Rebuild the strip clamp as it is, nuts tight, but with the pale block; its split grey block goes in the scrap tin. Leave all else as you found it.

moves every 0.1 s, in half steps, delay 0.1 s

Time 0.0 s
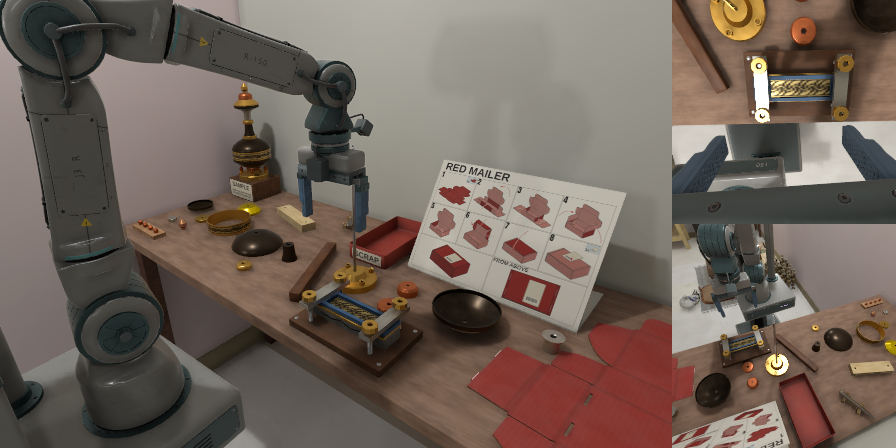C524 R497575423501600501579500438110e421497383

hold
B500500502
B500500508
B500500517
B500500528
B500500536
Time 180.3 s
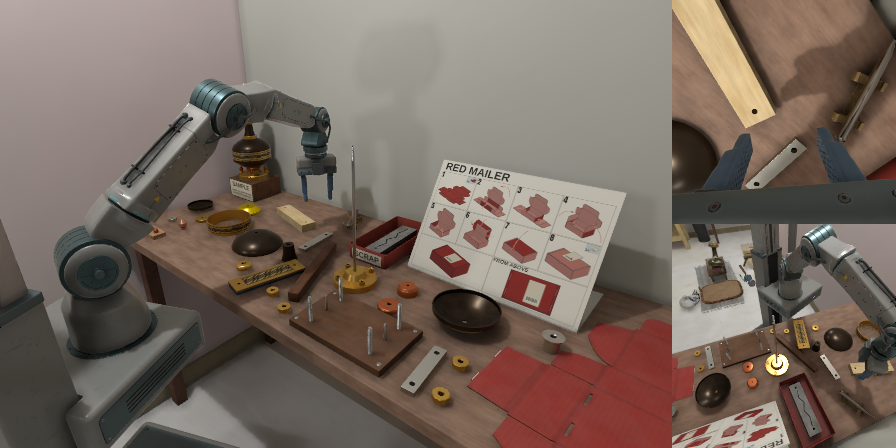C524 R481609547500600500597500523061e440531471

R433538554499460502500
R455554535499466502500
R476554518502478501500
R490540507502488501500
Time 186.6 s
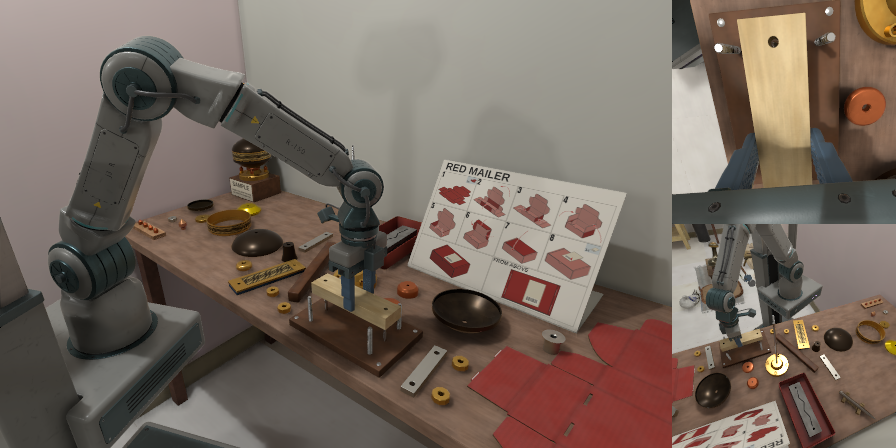C524 R509615418500600500567500574046e434511407

hold
R498512501500498500500
R498522501
R498530499
R500530500
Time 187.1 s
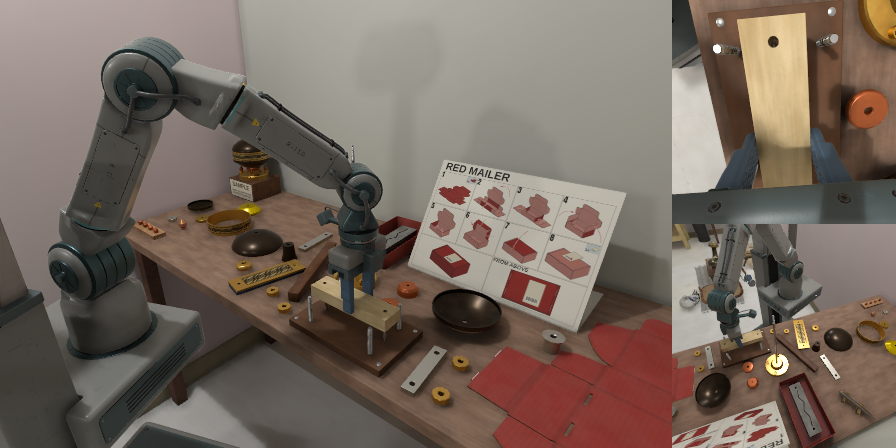C524 R508617419500600500566500575046e434512407

R500530500
R500530500
R500526500
R500522500
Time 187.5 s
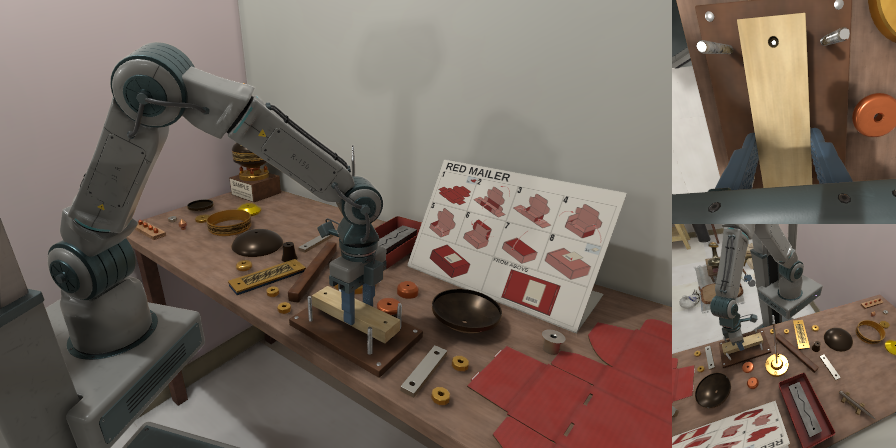C524 R509623419500600500566500575046e437514407

R500514500
hold
hold
hold
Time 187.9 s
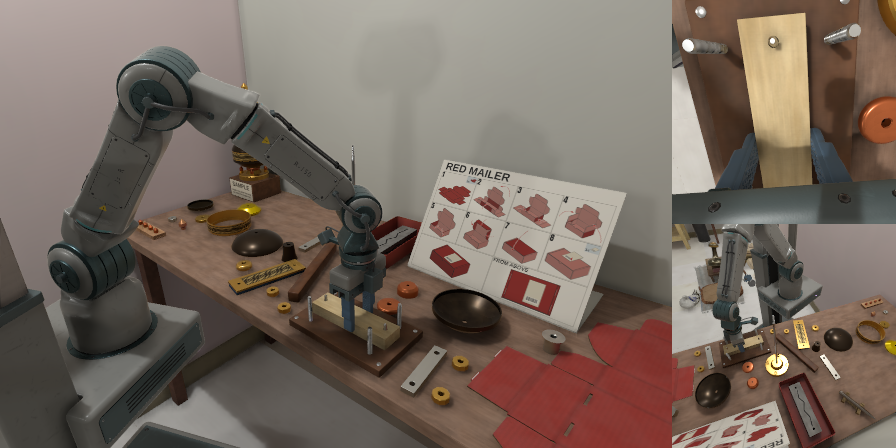C524 R509626418500600500566500575046e439515407

R500502500502500501514
hold
hold
hold
R500488500
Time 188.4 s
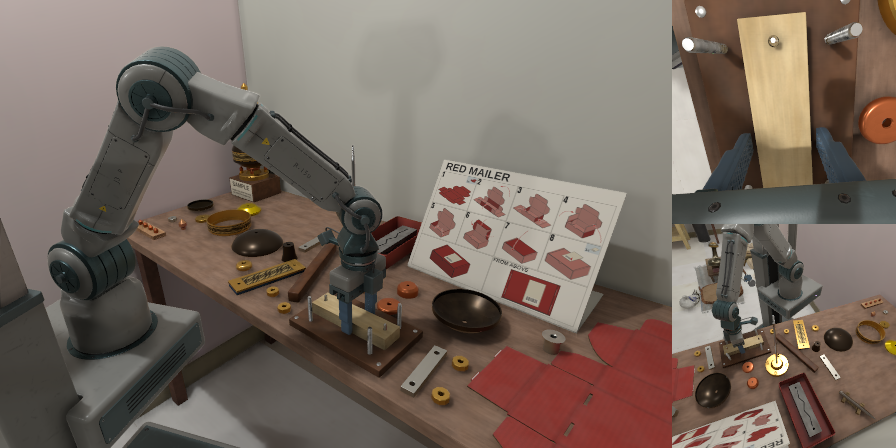C524 R509626418500600500566499575060e439515406

R500468500
R492442506500512500500
R480422519498534499500
R460424539498552501509
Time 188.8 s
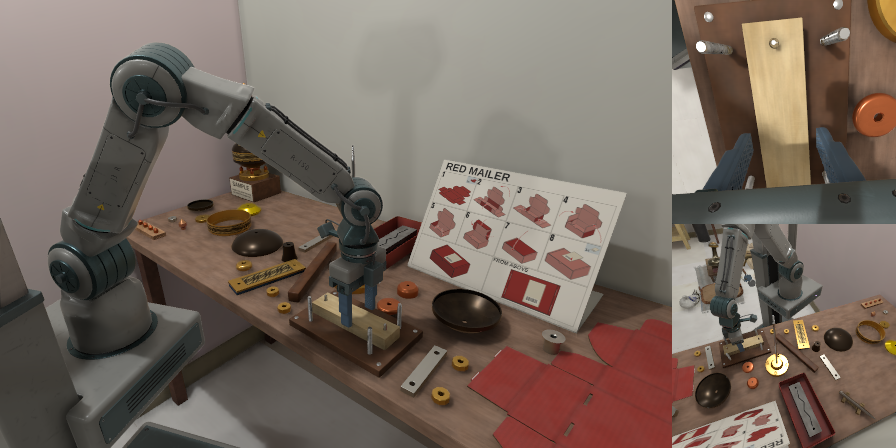C524 R508621419500600501568499573060e436513407

R439448560499564502500
R425476574500568500500
R419492579500570500500
R417498580500570500500
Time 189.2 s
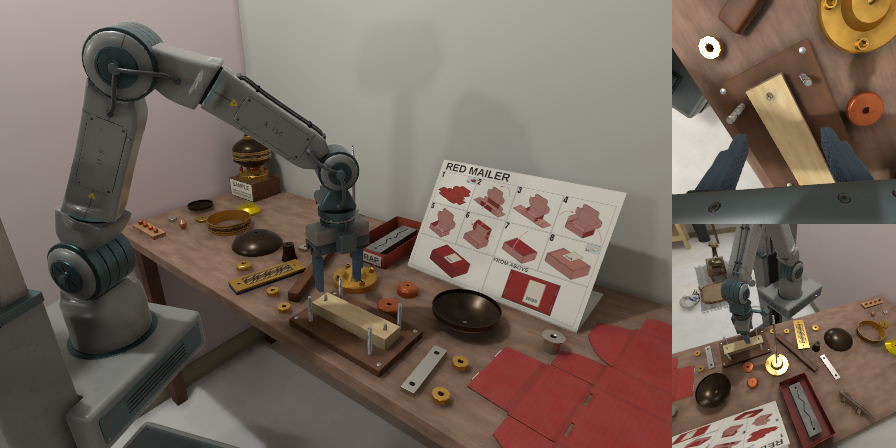C524 R499610427500600500589500545069e423505416

R417500578500570500500
R417500580500568500500
R418498583499568502500
R419500581499570502500
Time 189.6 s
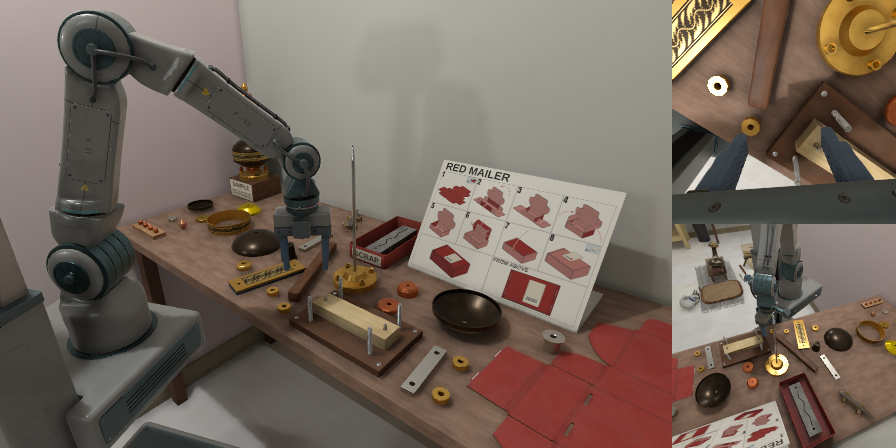C524 R480609445501600500600499493069e411500424

R419500581500570500500
R419506579500570500500
R420518577500570500500
R434540564499566502500
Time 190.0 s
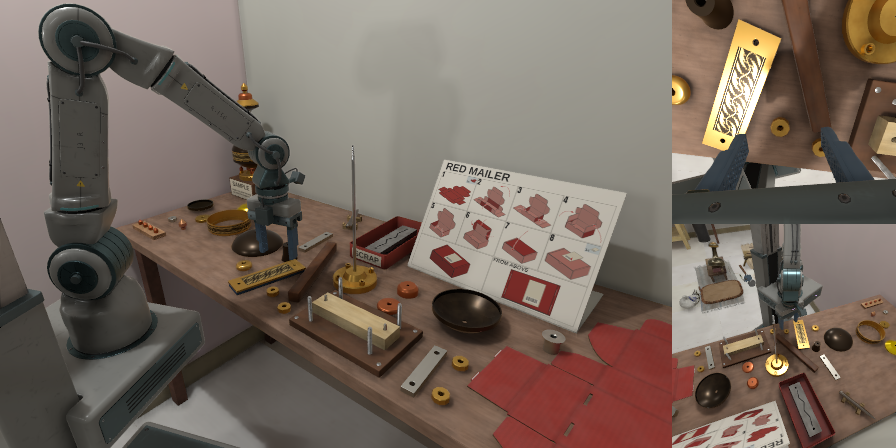C524 R463609461501600500585499447069e401498428

R454560545502558501500
R476566524502542501500
R491554510e545512509
R498532501500506500500
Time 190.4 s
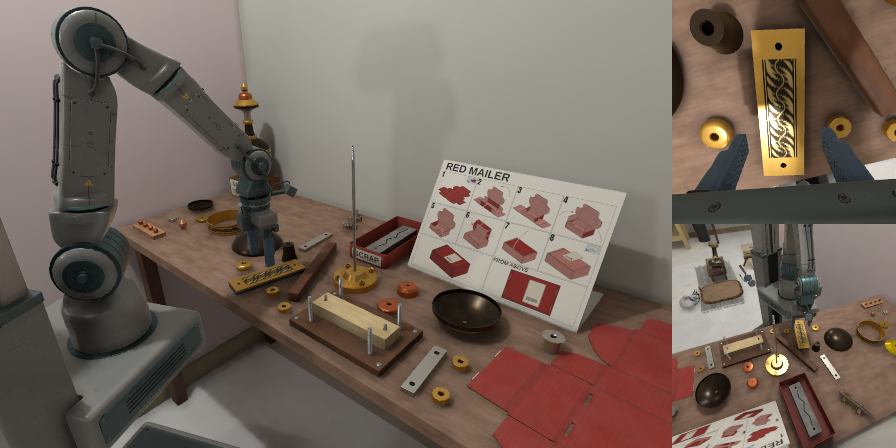C524 R453620471500600500558500418069e405499432

R501514498
hold
hold
hold
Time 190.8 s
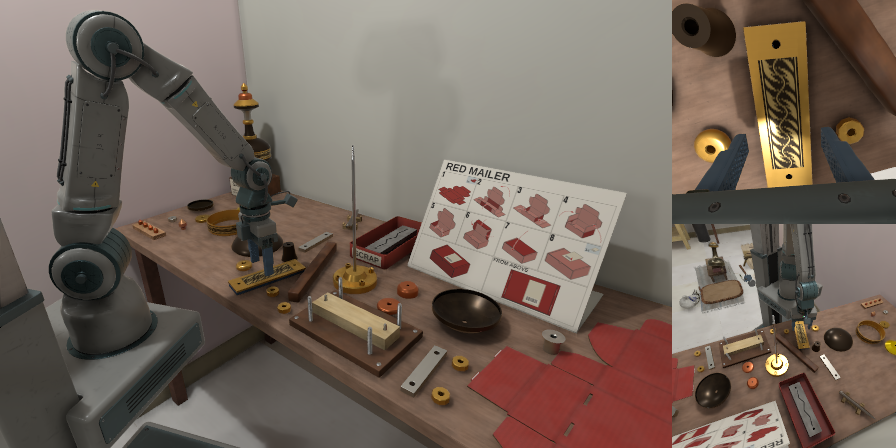C524 R453624471500600500556500417069e409500432

R502520501
R502538501
R500544500
R498532499
R500518500
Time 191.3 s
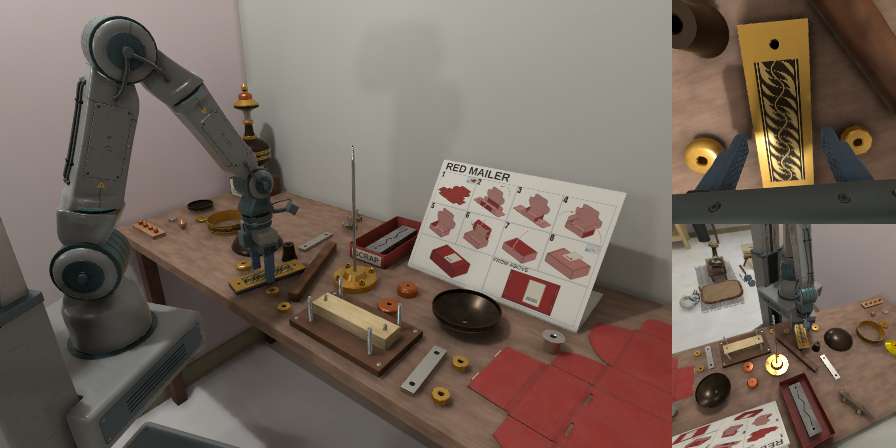C524 R453629471500600500556500417069e414502434

hold
hold
hold
R500500500500500500460
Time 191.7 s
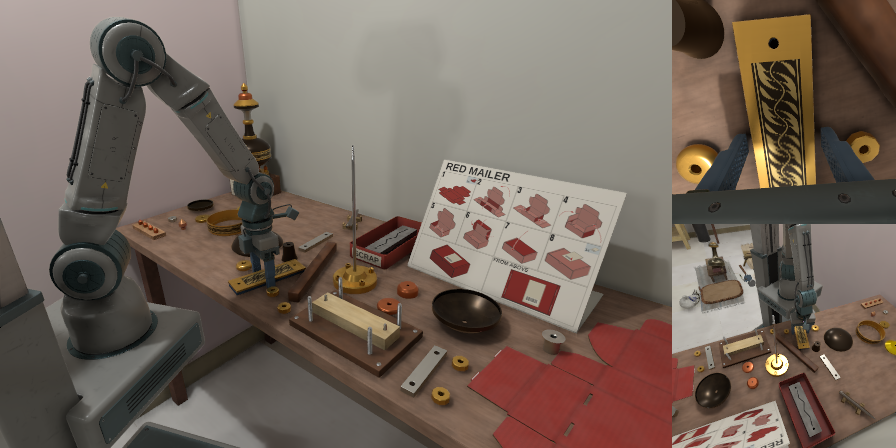C524 R453632471500600500556500417069e416503435

R500500500500500500460
R500500500500500500460
R500500500500500500490
R500500500500500500490
R500500500500500500490
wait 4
R500480500
